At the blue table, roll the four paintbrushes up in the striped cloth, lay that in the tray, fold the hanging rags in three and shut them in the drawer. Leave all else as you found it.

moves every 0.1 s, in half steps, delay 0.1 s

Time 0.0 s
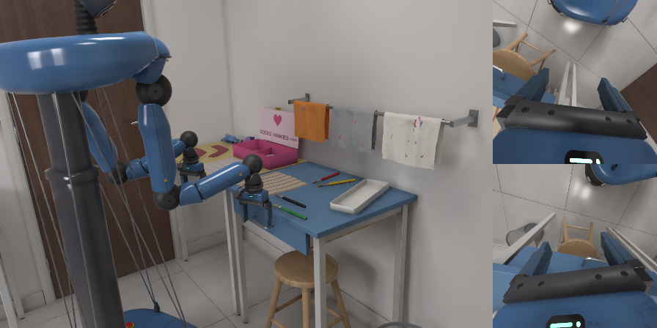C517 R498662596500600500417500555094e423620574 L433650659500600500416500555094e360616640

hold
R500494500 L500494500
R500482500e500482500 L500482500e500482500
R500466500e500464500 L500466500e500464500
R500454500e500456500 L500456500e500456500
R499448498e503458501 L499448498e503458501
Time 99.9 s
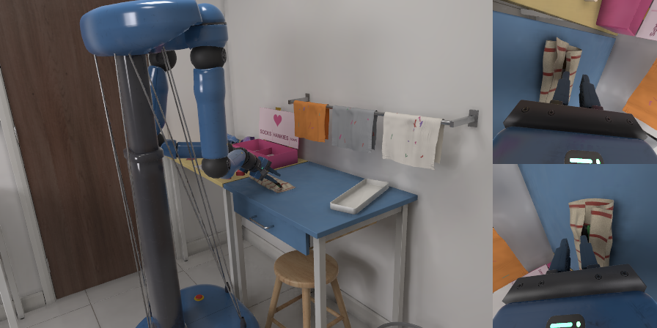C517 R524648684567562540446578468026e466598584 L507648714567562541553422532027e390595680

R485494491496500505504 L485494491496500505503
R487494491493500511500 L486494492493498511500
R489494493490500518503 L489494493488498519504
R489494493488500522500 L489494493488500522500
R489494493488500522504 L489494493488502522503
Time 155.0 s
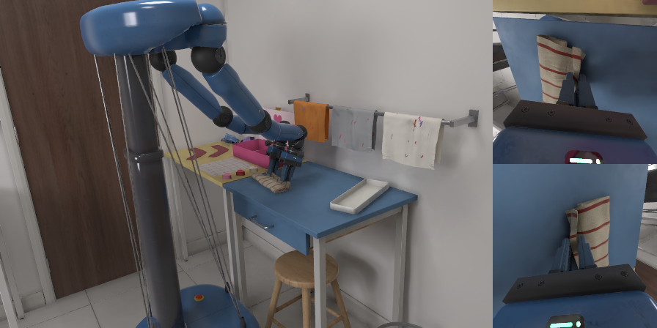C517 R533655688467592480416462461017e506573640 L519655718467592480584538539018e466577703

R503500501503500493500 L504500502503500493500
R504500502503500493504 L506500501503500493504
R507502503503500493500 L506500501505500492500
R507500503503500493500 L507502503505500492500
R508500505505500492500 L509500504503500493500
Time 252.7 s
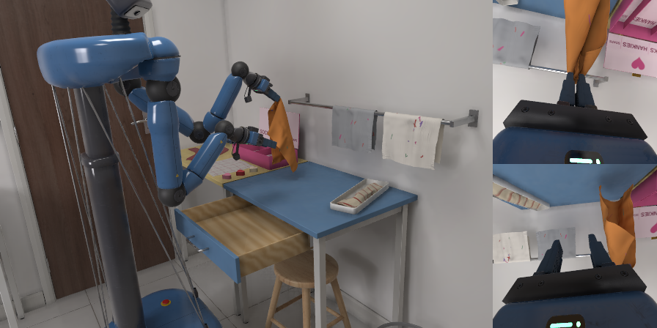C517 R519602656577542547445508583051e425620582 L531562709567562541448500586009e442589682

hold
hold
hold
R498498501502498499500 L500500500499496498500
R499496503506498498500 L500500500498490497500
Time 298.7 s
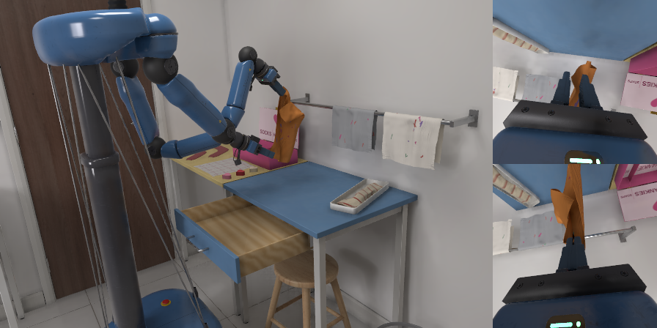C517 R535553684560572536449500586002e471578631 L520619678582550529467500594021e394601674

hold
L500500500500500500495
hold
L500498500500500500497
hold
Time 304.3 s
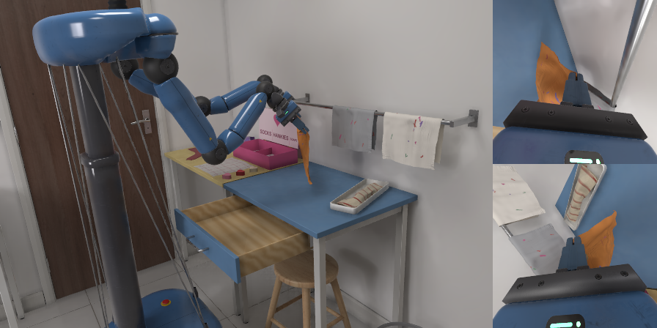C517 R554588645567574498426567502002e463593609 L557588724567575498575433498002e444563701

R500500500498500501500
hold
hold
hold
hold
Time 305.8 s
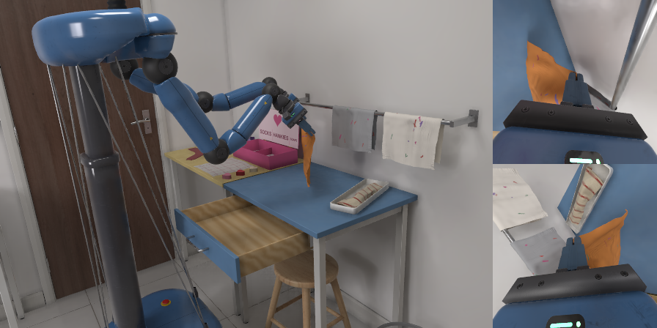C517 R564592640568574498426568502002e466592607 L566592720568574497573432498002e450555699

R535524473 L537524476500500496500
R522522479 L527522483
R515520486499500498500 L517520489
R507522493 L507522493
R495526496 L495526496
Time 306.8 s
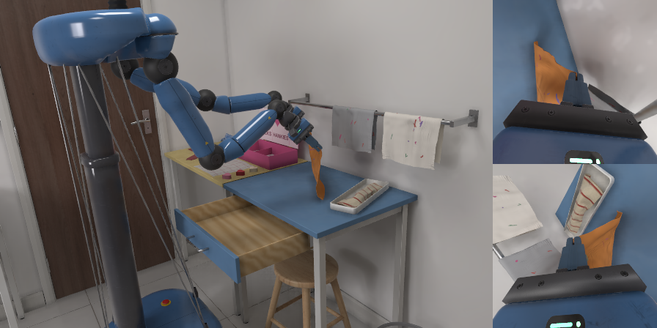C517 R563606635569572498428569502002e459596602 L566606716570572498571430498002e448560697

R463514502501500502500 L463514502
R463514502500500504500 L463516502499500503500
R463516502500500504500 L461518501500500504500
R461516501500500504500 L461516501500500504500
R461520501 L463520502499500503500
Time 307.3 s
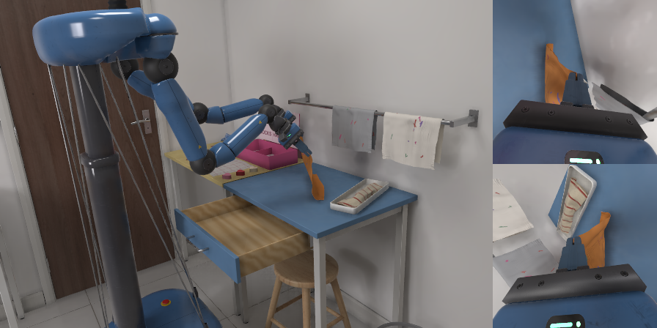C517 R553610635567574498426567502002e451599599 L555610716567574498574433498002e439572696

R463524502499500503500 L463522502499500503500
R462528500499500503500 L462526500500500504500
R461530501500500504500 L463530502
R462532503500500504500 L462534503499500503500
R462534500 L462534503500500504500
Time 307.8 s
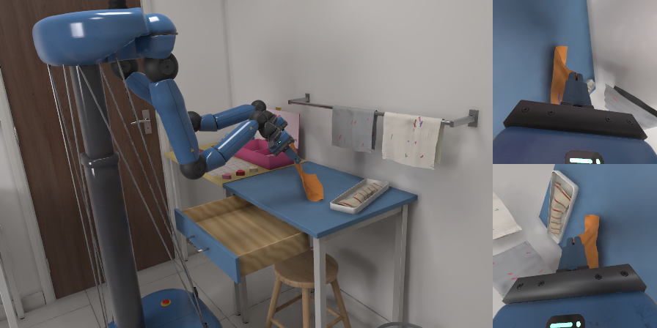C517 R542618636564576498424564502002e443602595 L545618716565576498576435498002e430580694

R462536500499500503500 L462536503
R462536503500500504500 L462538503499502503500
R462538503500500504500 L463538502500502504500
R462540500 L465538501500500504500
R464540499500500504500 L463540502
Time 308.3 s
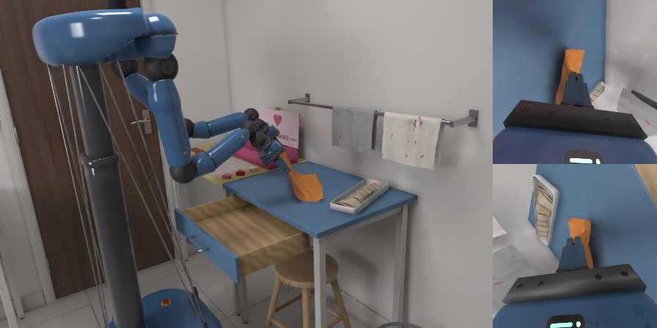C517 R533628636562578498422562502002e436603591 L535628717563578498578437497002e423586694

R465538501 L463538502499500503500
R466538503500498504500 L466538503500500504500
R468538501 L468538501500500504500
R468536501500500504500 L469536500500500504500
R469534500 L469532500500500504500
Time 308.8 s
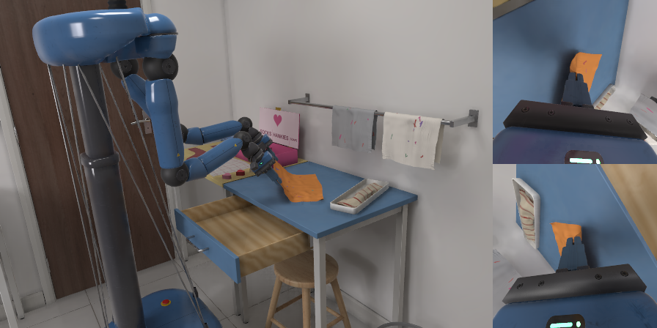C517 R522640636559580498420559502002e428603585 L525640717560580498580440498002e414592692

R472532501500500504500 L471532502500500504500
R472530501499500506500 L473532503500500504500
R475530502500500504500 L474530500500500504500
R475530502500500504500 L475530502500500504500
R475528502500500504500 L478528502500500504500
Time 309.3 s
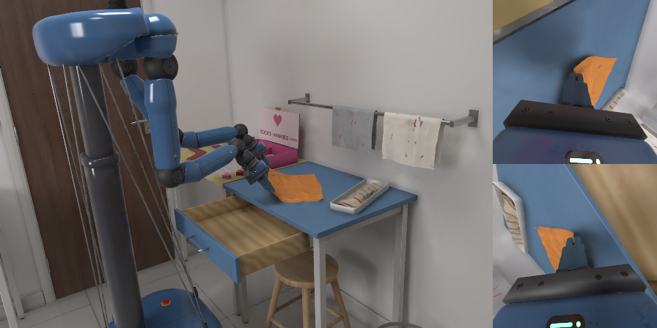C517 R515648636556583498417556503002e425603582 L517648717556583498583444498002e410594691

R477528501500500504500 L477528501500500504500
R479528501502500506500 L478528499500500504500
R481526500500498504500 L481526500500500504500
R488514500499498503500 L488516500
R496504500
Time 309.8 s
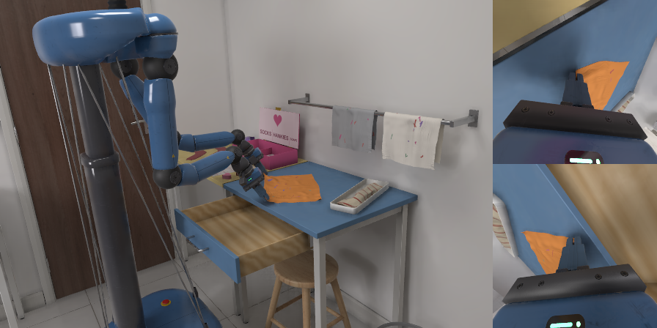C517 R510655637553585498415553502002e424603580 L512655717553584498584446498002e407595690

hold
hold
R500500500500502500524 L500498500500500500524
hold
hold
hold
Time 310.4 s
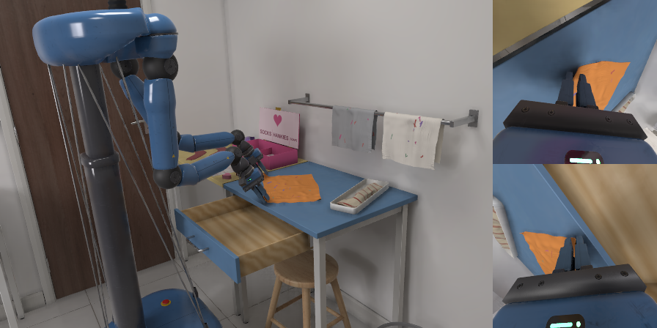C517 R510655637553585498415553503016e424603580 L512655717553584498584446498019e407595690

hold
hold
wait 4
R490484499497494502500 L492486503497496502500
R480470498493488504503 L483472503493490504503
R477468501493488504500 L481466503492488505500
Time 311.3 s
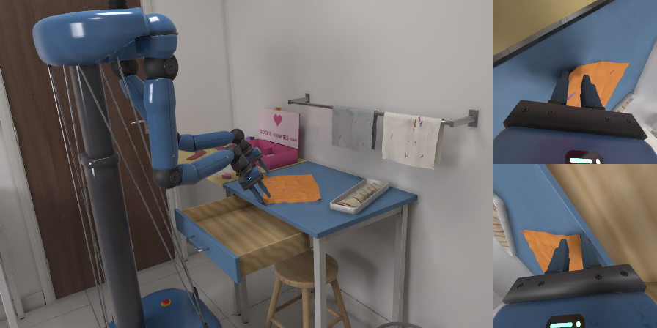C517 R508653637552585498415552499026e424603579 L511653718553585498585447501026e406596690

R479470501493488504504 L482468502493488507504
R487474501493486504500 L484474501494486506500
R494478502493484504500 L486478497494486506500
R498480501494484506500 L489482493493486507500
R501482502494484506500 L490484492493484507500
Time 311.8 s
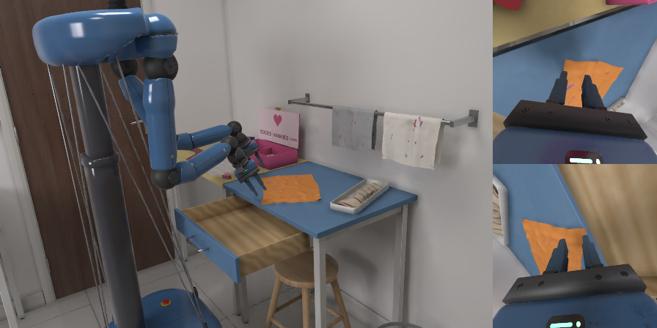C517 R504645637548588500414547482030e423603578 L506645717547588499587454517030e404597689

R504486502493484507503 L491484489494484506500
R504486502493484507500 L491484486494484506503
R507486503494482506500 L491486486493482507500
R509486504494482506500 L493486485493482507504
R510486505494482506500 L495486484494482506500
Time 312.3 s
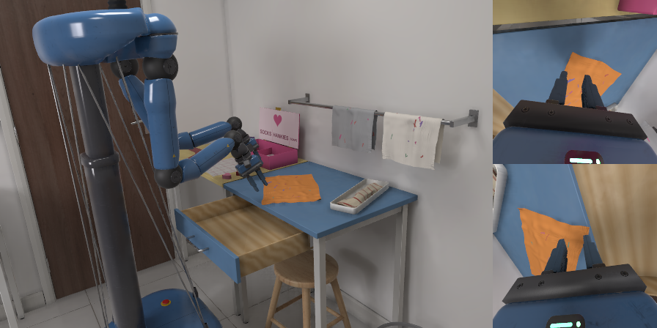C517 R506641638542591502415540465033e425603582 L504641714542591500585461534030e404597688

R513486506494482506500 L495486482494482506505
R514486508494482506500 L496488479494482506500
R517486508494480506503 L498486478495480508500
R520488509494480509500 L498488475494480509500
R521488510494480509500 L498488475493480507500
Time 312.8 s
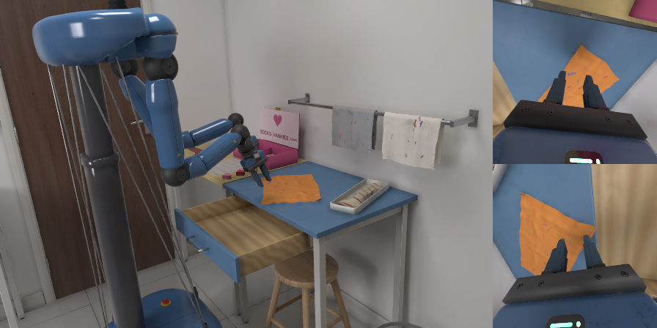C517 R510638640536593504421532448033e431603587 L503638708536593503579468552035e406596686

R524488511494478506500 L500490474493480507500
R524490511494478506505 L501490471495478508503
R526490512495478508500 L501488468495478508500
R532488513495478508500 L505488466494478509500
R535488514494476506500 L505492466494476509500
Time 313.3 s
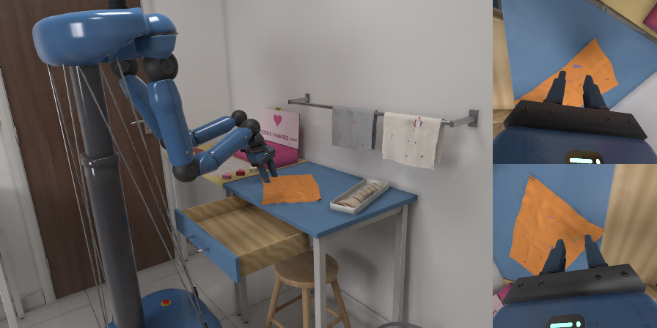C517 R517635643529596505431525432038e438602592 L504635700529596504570476567036e409595684

R536490515494476509500 L505492464494476509500
R538492516494476509500 L506492461494476509500
R540492515495476508503 L508492460495476508500
R541492517495476508500 L508492457495476508500
R544492517494474509500 L509492454494474509503
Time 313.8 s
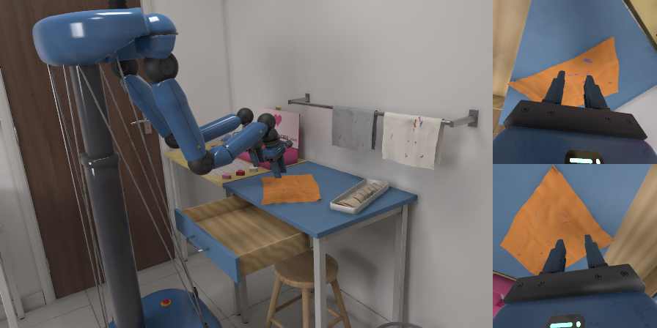C517 R529633648519598505449515415039e454598602 L506633688519598505551486585038e416592680

R550494518494474509500 L511494453494474509500
R552494519495474508500 L512496452495474510504
R553494521496472509500 L514494451495472510500
R556494521495472510500 L515494448495472510500
R561496521494472509500 L515496445494472509500
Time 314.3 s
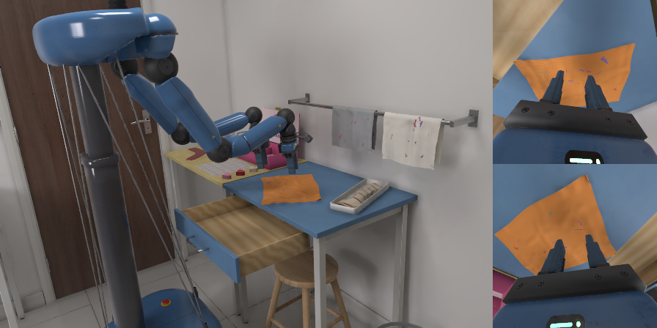C517 R542631653509599504470507405041e468591609 L509631676510599503530494595042e424588676

R563496521495470508503 L517498444494470509500
R566496522496470509500 L517498442495470510500
R563498521496474509500 L518498446495472510503
R539500513496484505500 L510498468497482507500
R512498504498494501500 L502498489
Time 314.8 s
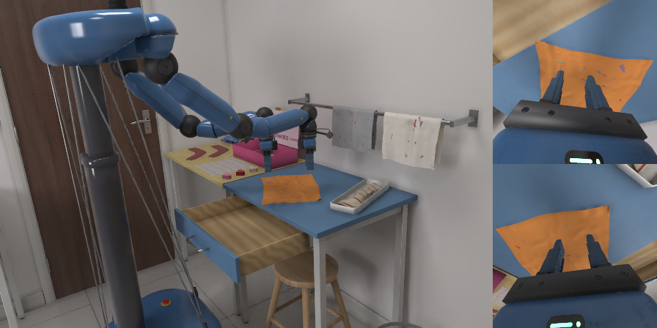C517 R559631659500600500496500400044e488572619 L514631662500600500504500600042e434579671

hold
L497498499
hold
hold
R500502500
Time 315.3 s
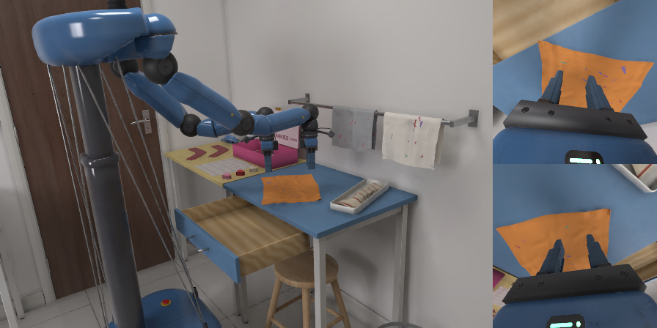C517 R559630659500600500497500400044e490570620 L514631661500600500503500600045e435578670

hold
hold
hold
R499508498e500508500 L498508501e498508501
R500524500e500524500 L500524500e498524501
R500540500e500538500 L500538500e500538500
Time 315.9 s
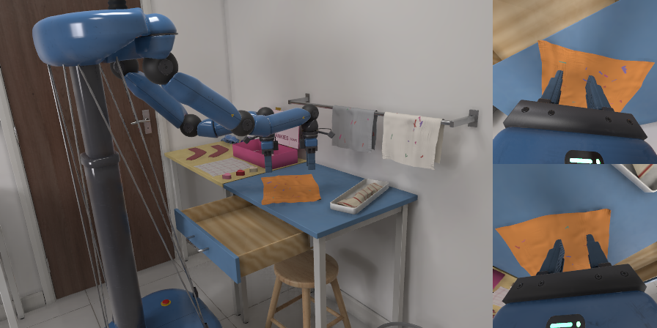C517 R559632659500600500497500400044e490572620 L514632661500600500503500600045e435580670

R500548500e500542500 L500548500e500542500
R500550500e500540500 L500550500e498542501
R500542500e500540500 L500544500e500542500
R500536500e500542500 L499536498e500542500
R500528500e499542498 L499528498e500542500
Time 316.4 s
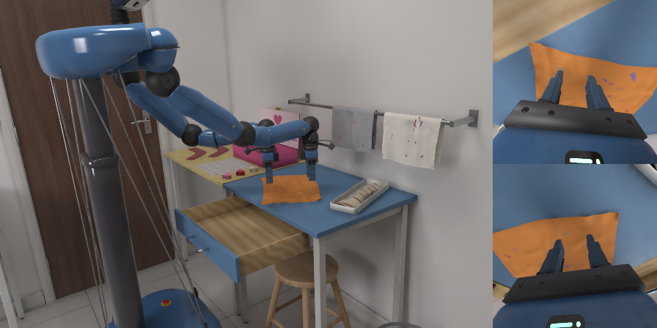C517 R559644659499600500497500400044e490581620 L514644661500600500503500600045e435590670

R500514500e499528498 L500514500e500526500
hold
L500498500
R497500499
hold
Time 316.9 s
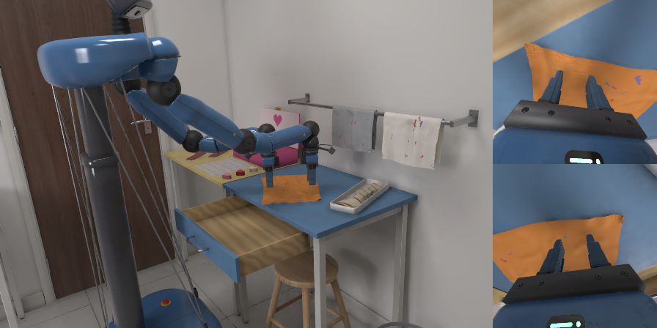C517 R560648660500600500497500400044e490587620 L514648661500600500503500600045e435595670

hold
R499508503 L498508501
R498518504 L498518504
R498522504500498500500 L498524504500498500500
R499524506 L497524502
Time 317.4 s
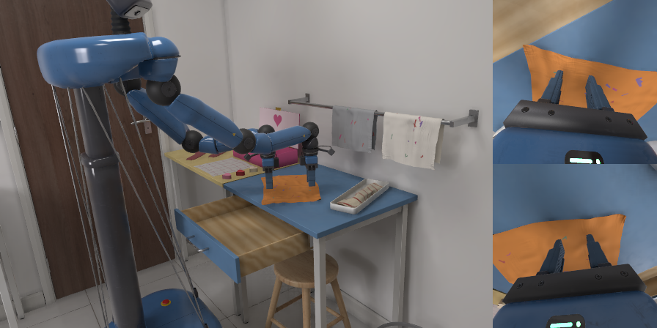C517 R559651660500600500497500400044e490587620 L514651661500600500503500600045e435596670

R499524506 L498522501
R499522506 L499522503
R499520506 L499522503500498500500
R498520504501498497500 L498520504
R498514504 L498514501
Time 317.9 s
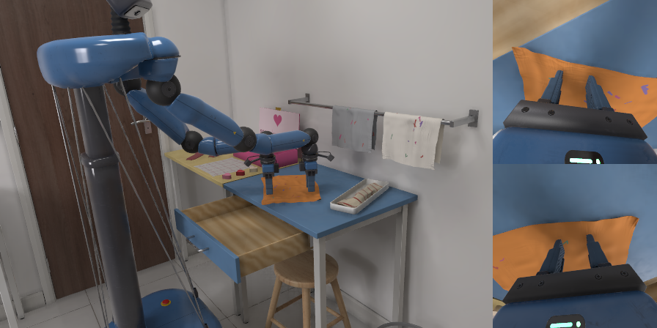C517 R559657662500600500498500400044e490586622 L514658662500600500502500600045e434596671

R498506501500500500500
hold
hold
hold
R500502500 L500502500
R500504500 L498506501
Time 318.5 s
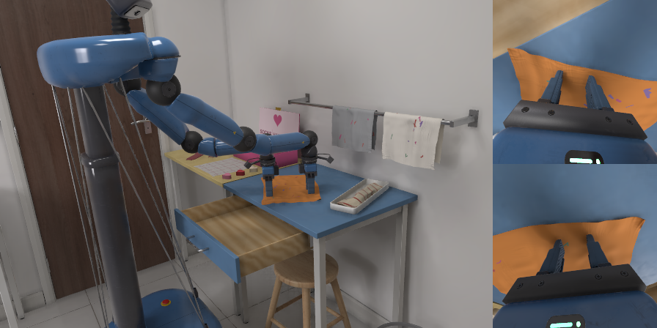C517 R559659662500600500499500400044e491586622 L514659662500600500501500600045e434596671

R500506500 L500506500500500500497
R498508501 L500508500500500500496
L500508500500500500509
hold
hold
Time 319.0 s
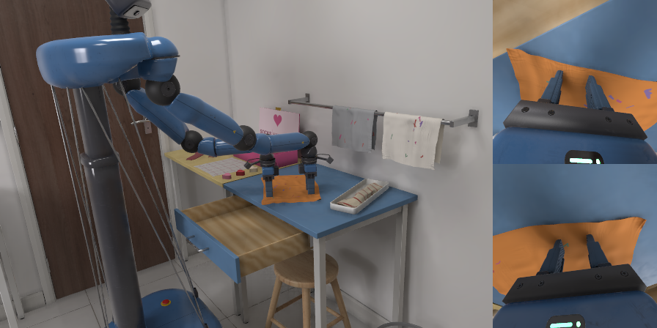C517 R559659662501600500499500400044e491585622 L514659662500600500501500600041e435596670

hold
R499510498
R499510498501500502494 L498508501500500500494
hold
hold
R500510500500500500500 L498510501
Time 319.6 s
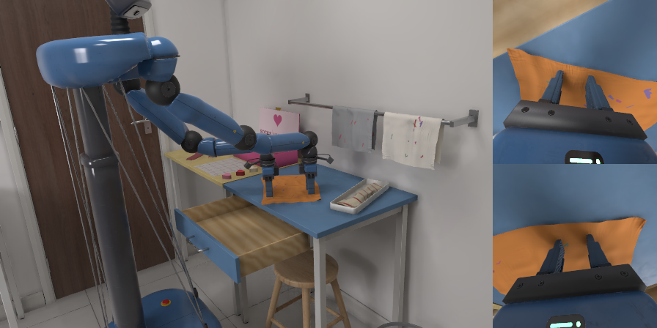C517 R559659662500600500499500400044e491585622 L514659662500600500501500600044e434596670

hold
hold
R498510501501500502494 L501508502500500500494
hold
hold
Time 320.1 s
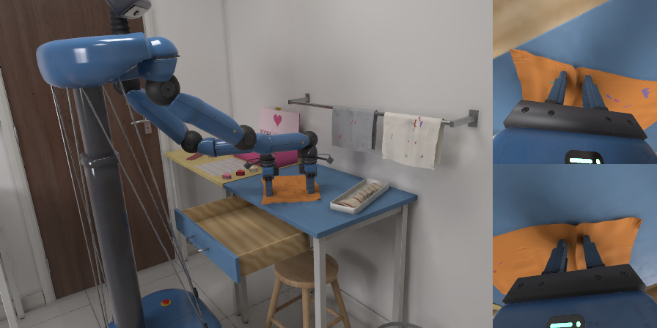C517 R559659662500600500499500400032e491584622 L513659662500600500501500600032e434596670

hold
hold
R500512500
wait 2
L500510500
hold
R498510501
hold
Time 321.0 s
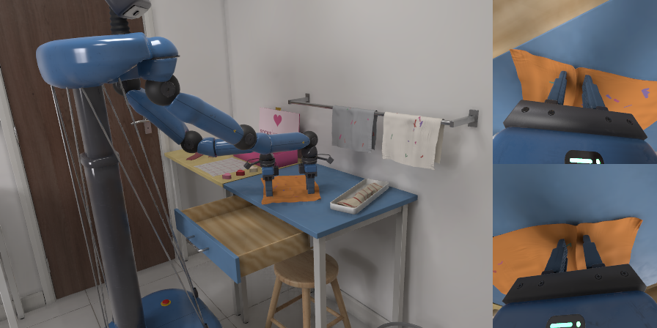C517 R559659662500600500499500400032e492584622 L513659662500600500501500600032e434596671

L500508500
R500512500
hold
hold
R500510500
L501510502
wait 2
R500512500 L500508500
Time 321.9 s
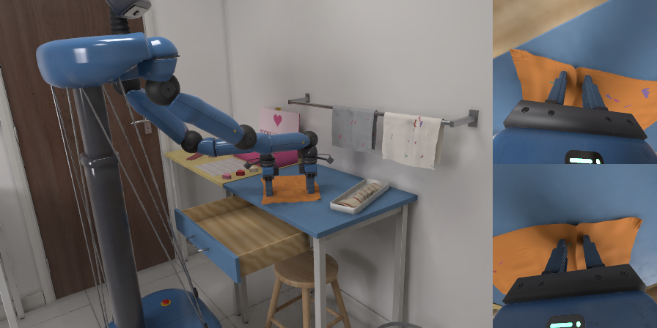C517 R559659662500600500499500400032e492584622 L513659662500600500501500600032e434596671

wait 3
R499510498 L500510500
hold
hold
R498512501500500500500 L499508503
hold
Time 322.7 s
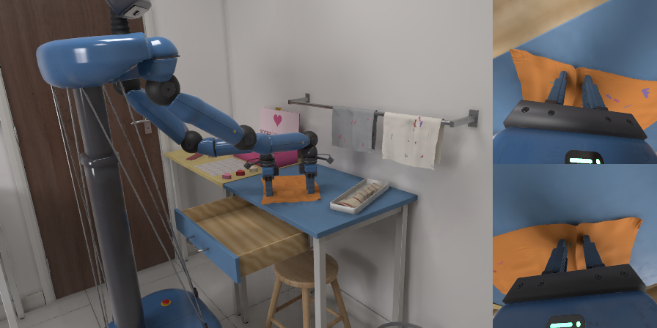C517 R559659662500600500499500400032e491585622 L513659662500600500501500600032e434596670

hold
L500508500
L500510500
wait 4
L500508500
hold
hold
hold
L500510500
hold
R500514500
hold
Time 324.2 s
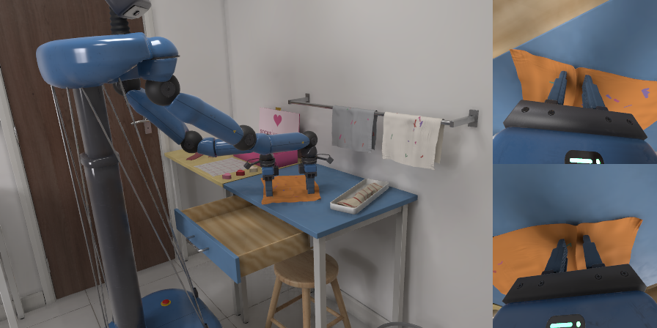C517 R559659662501600500499500400032e491585622 L513659662500600500502500600032e434596670

hold
R500512500
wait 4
R500512500500500500494 L500508500498500501494
hold
L501510502
hold
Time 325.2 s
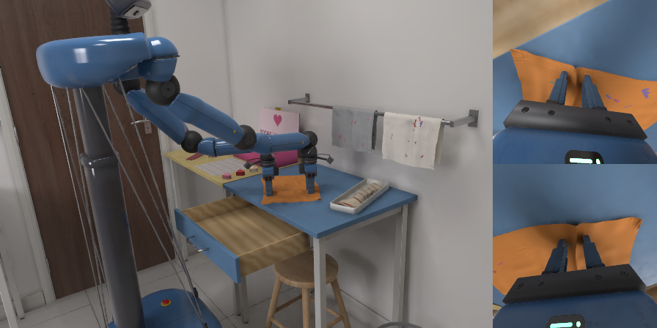C517 R559659662501600500499500400030e491584622 L513659662500600500502500600026e434596671

R497514499501500502497 L500508500500500500500
hold
R499512498500500500496 L500508500500500500494
hold
R497512499501500502494 L500508500500500500494
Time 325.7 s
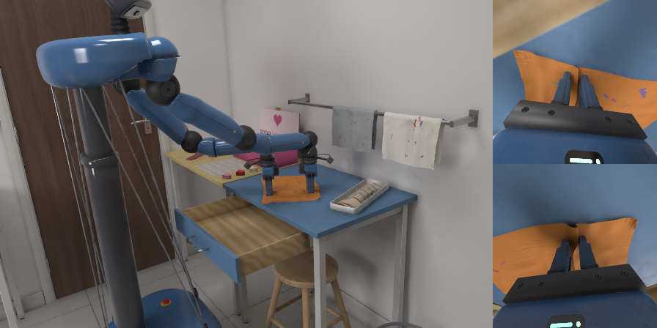C517 R559659662501600500499500400020e491585622 L513659662500600500501500600021e434596671

hold
L500508500500500500497
hold
R498510501500500500495 L500508500498500501496
hold
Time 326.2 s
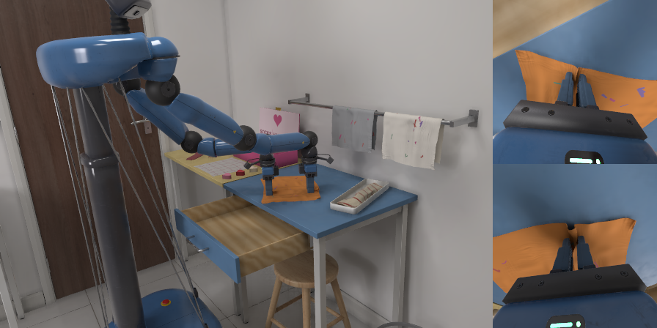C517 R559659662500600500499500400010e491585622 L514659662500600500502500600008e434596670

R500512500500500500497 L500508500500500500500
hold
R499512498499500503497 L500508500500500500497
R499510498
L498508501500500500497
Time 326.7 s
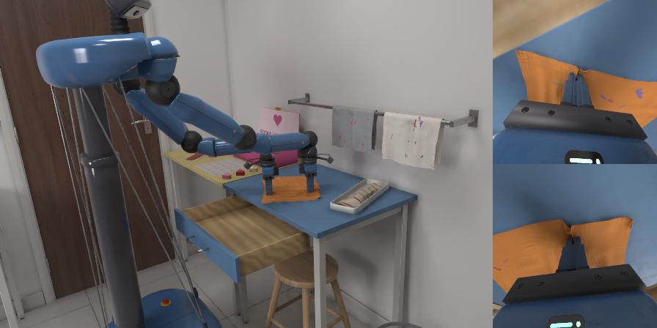C517 R559659662500600500499500400002e491584622 L514659662501600500502500600003e434596671

R499510498500500500500 L498508501
hold
L498508501499500503504
hold
hold
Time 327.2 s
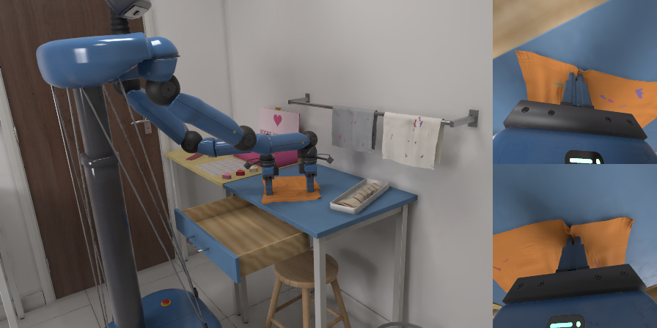C517 R559659662501600500499500400002e491585622 L514659662500600500502500600003e434596671

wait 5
R499502498 L499500503500500500500
R500494500499502503500 L500490504
R502484499 L502480506500502500500
R502474499500502500500 L500474507500504500500
R500468500500504500500 L498470508500504500500
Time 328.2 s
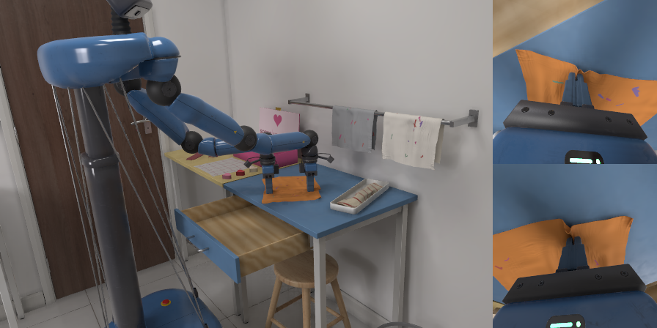C517 R559657662499600500498500400002e491585622 L514656663500600500503500600003e434597671

R498464501500506500500 L498466511501506502500
R497462502502510499500 L500462519504510500500
R494460502506514498500 L500458526509514499500
R492452503513520499500 L496454535513520499500
R488448503515526498500 L495448544515524498500
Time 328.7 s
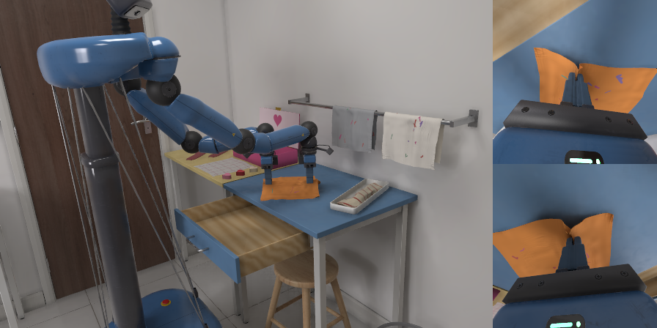C517 R558648662500600502490502401002e489588620 L514647667501600503511497599003e434597672

R484446505517528497500 L492446548517526497500
R482446509518528495500 L493446549518528495500
R480446510518526495500 L494446551520528494500
R479446511519526493500 L494446551520526494500
R476448515519528493500 L494448551521526492500
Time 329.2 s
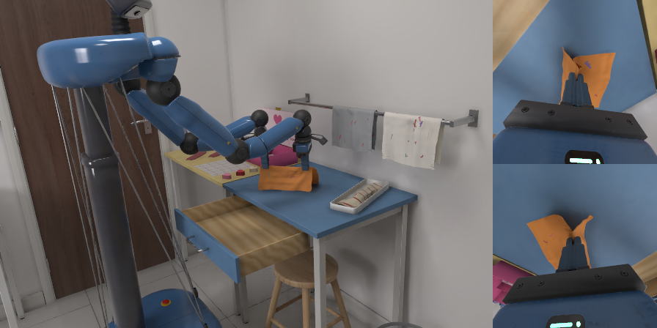C517 R554632664507598518465520408002e483596616 L512632681508598518535480592003e431599674

R472448515518528491500 L494448554520528490500
R470448516519526488500 L493448552519528488500
R470450516519524488500 L490450551519526488500
R469452518517524489500 L488452548519524488500
R466456517514524489500 L487454544516522488500
